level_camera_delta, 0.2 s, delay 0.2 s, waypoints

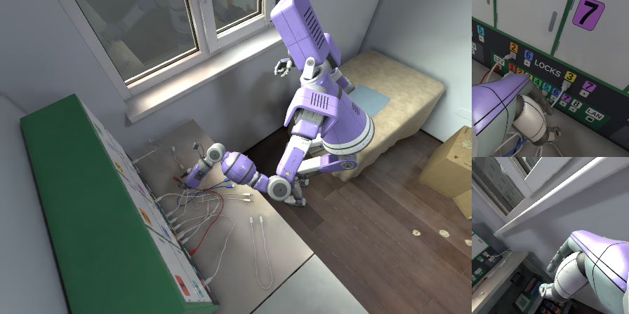R 195 879 1139, -48 36 -80, -86 0 51, 13, tips 15 27 124, 15 66 125, 6 44 74, -10 41 66. L -308 876 452, -72 65 22, 22 -9 97, 12, tips 15 -27 124, 15 -66 126, 7 -43 74, -10 -40 66. Base. Camera 1006, -6 84 54, 100 7 0

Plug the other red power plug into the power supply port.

R500500501500500500499t500499500i500500500m501500499r500500500 L480520540494533503501t500500500i500500500m500500500r500499499 B500500500
